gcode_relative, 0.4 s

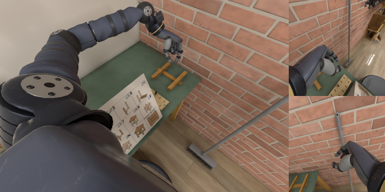R 614 -180 411, 39 69 -61, 91 -40 13, 10, tips 15 29 124, 15 65 126, 6 43 74, -10 40 66, -21 39 60. L 537 251 313, -30 -44 -85, -85 52 3, 4, tips 16 -32 123, 16 -59 124, 7 -44 74, -10 -40 65, -21 -39 59. Base. Head 41 57. Camera 102 46 737, 40 35 -84, 66 -75 0

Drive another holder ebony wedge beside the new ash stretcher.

T2 G91 G1 X-14.4 Y28.9 Z-58.8 A1.7 B-2.9 C-14.9 S0.0
T2 M100 (thumb) 0.4 -3.0 -0.3
T2 M100 (index) 0.2 1.6 -0.5
T2 M100 (middle) -0.1 0.1 -1.5
T2 M100 (ring) 0.1 0.3 -1.9
T2 M100 (little) 0.2 0.2 -0.1
